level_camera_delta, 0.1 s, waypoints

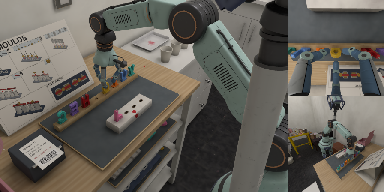R -120 597 828, 1 100 0, -91 0 -41, 39, tips 0 -26 147, 24 14 147, -25 14 146. Base. Camera 691, 3 63 78, 100 -5 0

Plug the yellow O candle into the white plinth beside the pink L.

R501513500499501500491t500506500i496497500m503498500 B499500500
